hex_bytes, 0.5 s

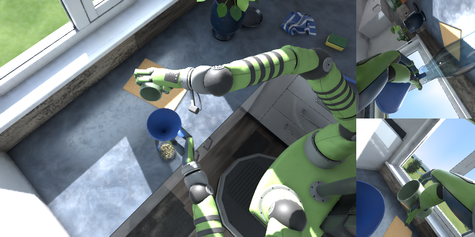R -76 732 411, -39 87 30, -88 -45 16, 81, tips 15 -10 144, 23 85 144, 6 88 144. L -54 857 288, -85 2 53, -53 1 -85, 9, tips 15 -30 147, 23 -55 144, 6 -54 144. Camera 1138, 1 93 37, 100 -1 0

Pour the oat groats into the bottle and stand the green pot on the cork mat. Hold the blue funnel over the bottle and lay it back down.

7DC80684486487284C6FF800800800800800800800800800800800800800800800FFF800800800800800800800800800
